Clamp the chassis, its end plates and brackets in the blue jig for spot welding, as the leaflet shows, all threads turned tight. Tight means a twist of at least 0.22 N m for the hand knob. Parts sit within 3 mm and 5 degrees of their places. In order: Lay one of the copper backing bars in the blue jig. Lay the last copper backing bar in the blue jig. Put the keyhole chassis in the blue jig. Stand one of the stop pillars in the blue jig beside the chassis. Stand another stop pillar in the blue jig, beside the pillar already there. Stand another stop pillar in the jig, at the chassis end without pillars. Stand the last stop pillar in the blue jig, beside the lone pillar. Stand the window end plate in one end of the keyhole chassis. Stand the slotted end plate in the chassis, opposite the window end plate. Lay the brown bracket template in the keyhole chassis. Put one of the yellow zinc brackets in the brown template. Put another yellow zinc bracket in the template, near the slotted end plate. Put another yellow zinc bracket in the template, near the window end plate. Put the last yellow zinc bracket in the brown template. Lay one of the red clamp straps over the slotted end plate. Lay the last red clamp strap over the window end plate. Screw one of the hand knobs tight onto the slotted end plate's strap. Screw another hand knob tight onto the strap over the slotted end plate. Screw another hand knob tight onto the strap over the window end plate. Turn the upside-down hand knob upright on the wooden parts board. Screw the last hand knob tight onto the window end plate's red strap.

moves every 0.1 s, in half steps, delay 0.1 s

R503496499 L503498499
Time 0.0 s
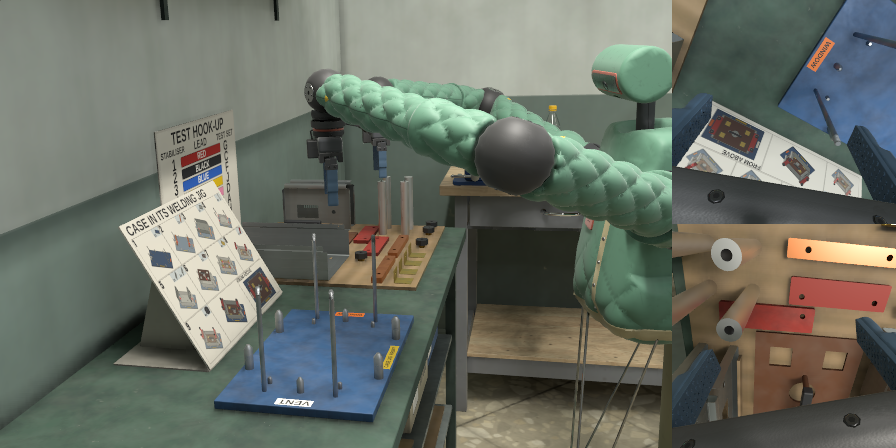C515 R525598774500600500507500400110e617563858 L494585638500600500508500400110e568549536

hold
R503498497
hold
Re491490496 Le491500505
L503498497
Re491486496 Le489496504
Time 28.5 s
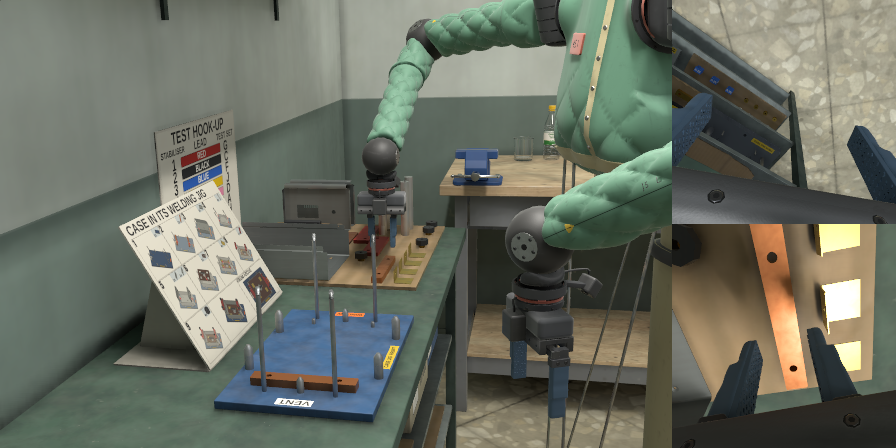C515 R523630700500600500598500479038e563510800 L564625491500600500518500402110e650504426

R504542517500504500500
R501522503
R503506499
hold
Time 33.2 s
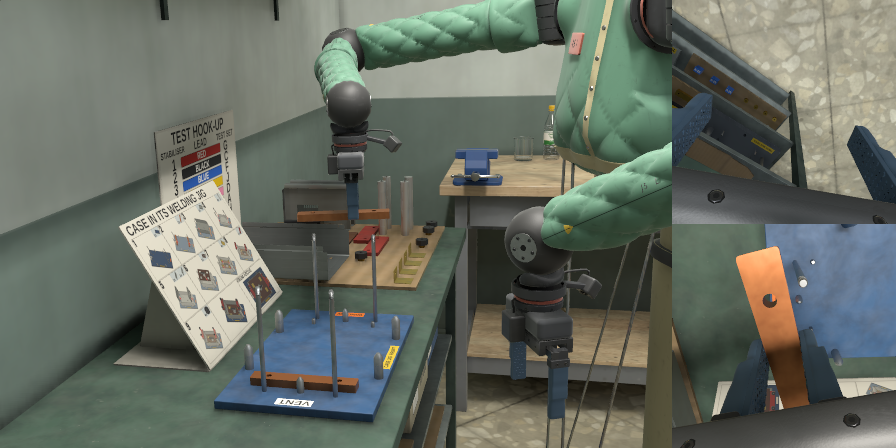C515 R504591615501600501491501400026e506514740 L564625491500600500518500402110e650503426

R494556469499516502500e490544457
R497570492e500546476
R501574503e503542484
R501574507499500502500e504540486
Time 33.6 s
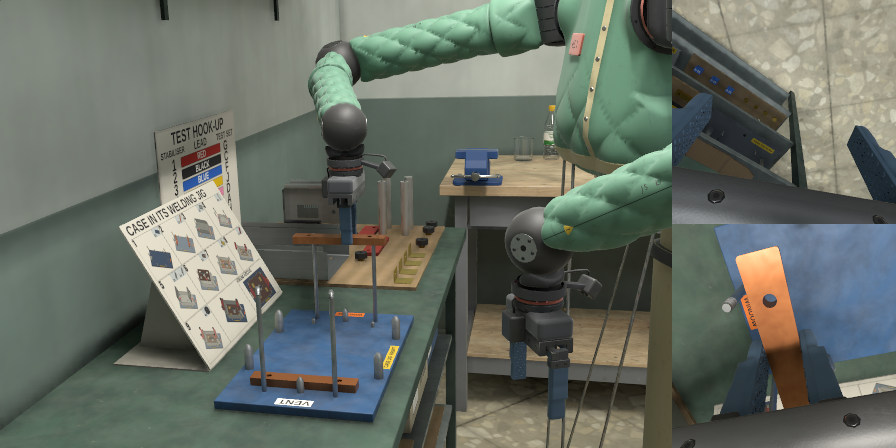C515 R502602606501600501476501403026e503522730 L564625491500600500518500402110e650504426

R502574505e505540485
R503572503e505542483
R503572503e505540483
R503574503e505540483
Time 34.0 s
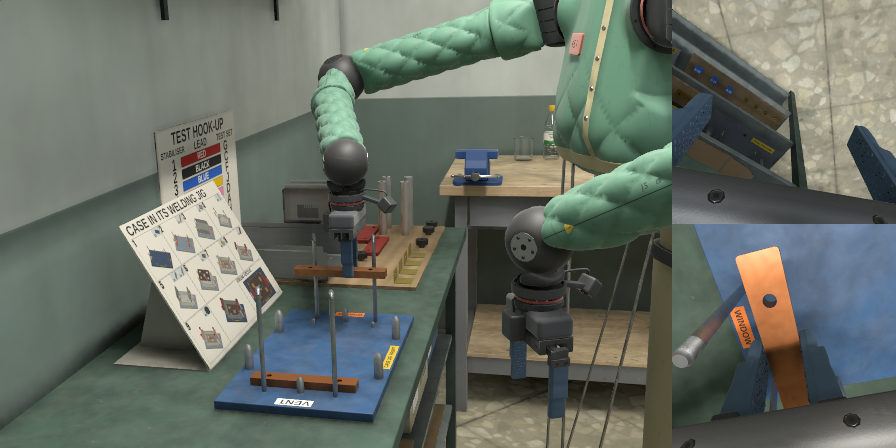C515 R502618606501600500476500403026e504530728 L564625491500600500518500402110e650503426

R501568503e505538483
R502558505e505534483
R502540505e504524486
R501518503e501514487
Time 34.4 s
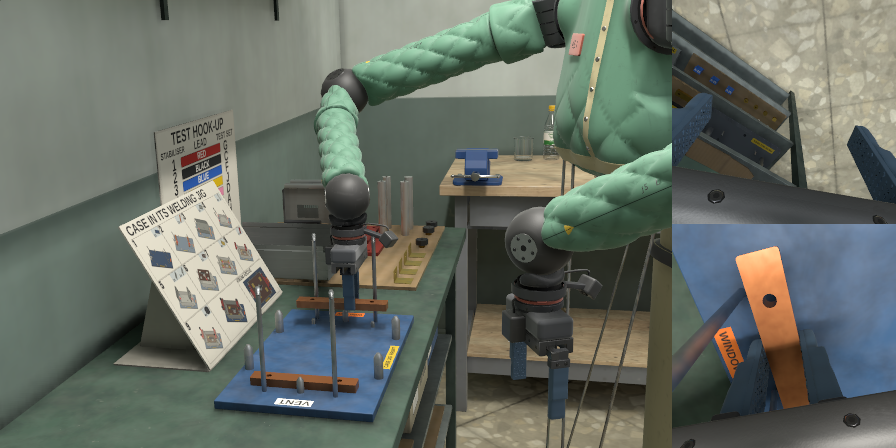C515 R503632606501600500476501403026e506538726 L564625491500600500518500402110e650504426

Re500508491
R501494503
hold
hold
hold
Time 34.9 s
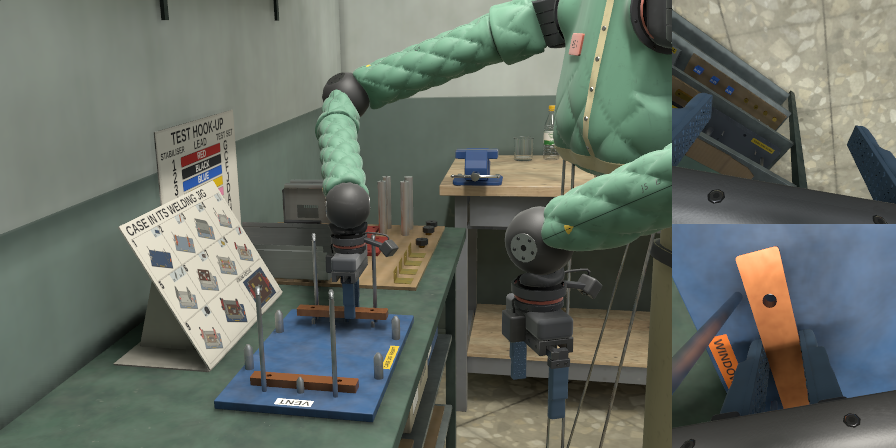C515 R502637606501600500476500403026e506540726 L564625491500600500518500402110e650504426

hold
R500492504
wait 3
R504498502
R504502502
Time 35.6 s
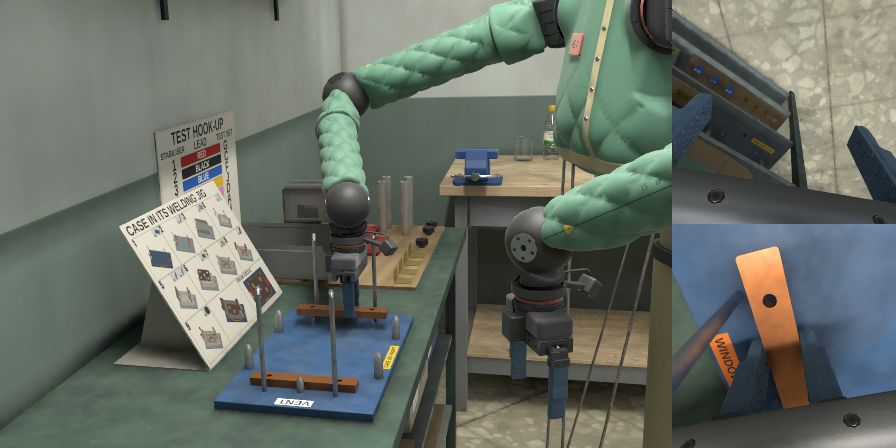C515 R502637607501600500476500403026e506540726 L564625491500600500518500402110e650504426

R502504501
R501506503
R501506503
R501506503
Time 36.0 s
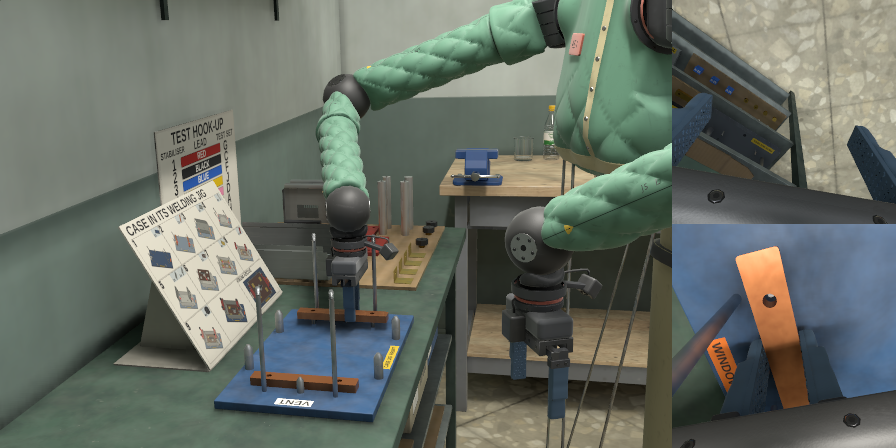C515 R503639606501600500476500403026e506541726 L564625491500600500518500402110e650504426

R502506501
R504506502
R503506503
R501504503
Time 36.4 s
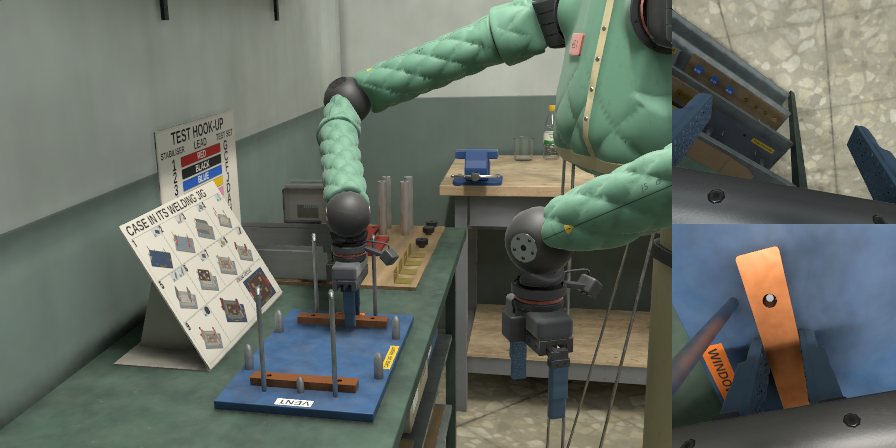C515 R503641606501600500476500403026e507542725 L564625491500600500518500402110e650504426

R501502503
R501494503
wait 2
R502494501
hold
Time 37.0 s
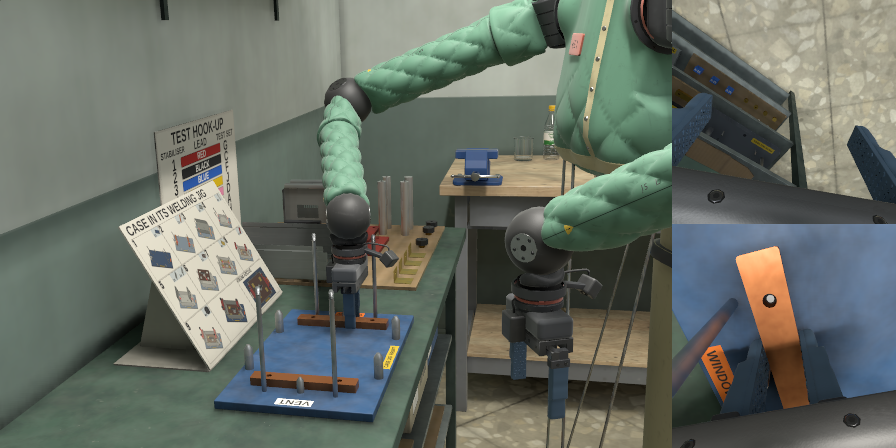C515 R502642606500600500476500403026e507543725 L564625491500600500518500402110e650504426

hold
R503498503500500500512
hold
hold
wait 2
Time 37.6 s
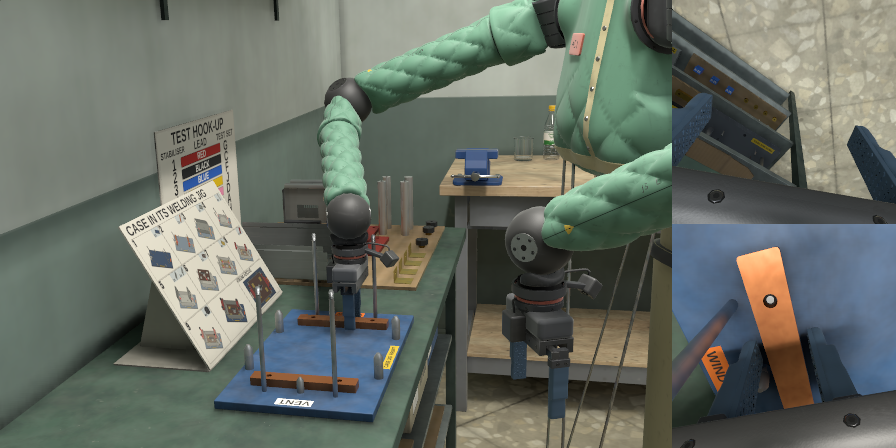C515 R503642606500600500476500403038e507543725 L564625491500600500518500402110e650504426

hold
R502478501
R502454501
R501424503
R500404504e486454507
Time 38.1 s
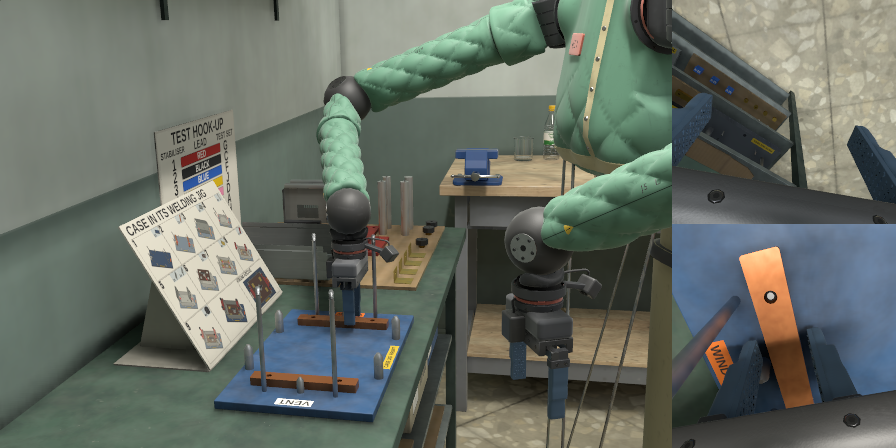C515 R503638606501600500476500403038e507541726 L564625491500600500518500402110e650504426

R499388506e485444509
R495380511e487438514
R484380528e494434530
R473386547500500500496
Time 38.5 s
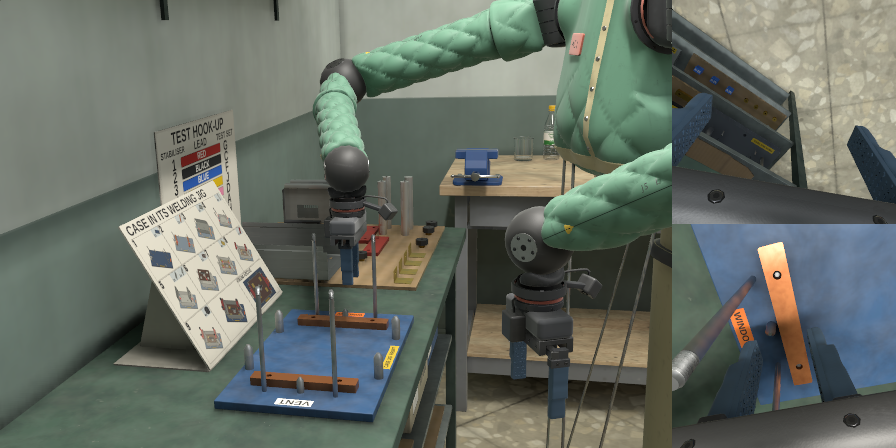C515 R502616607500600500477500403038e505530730 L564625491500600500518500402110e650504426

R464400563
R457412575500500500494
R448440591e529460569
R441470601e535468574
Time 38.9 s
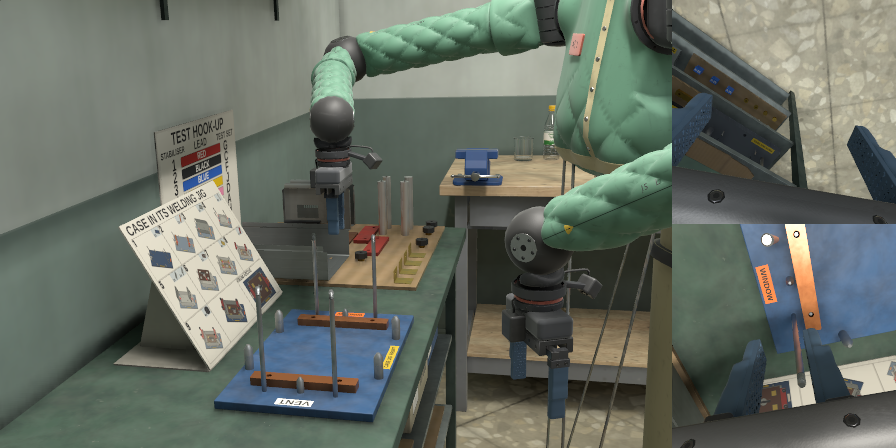C515 R496597617500600500477500403032e508518743 L564625491500600500518500402110e650504426

R437502606e540486570
R437522606500500500497e540498563
R439534606e539502556
R439534604
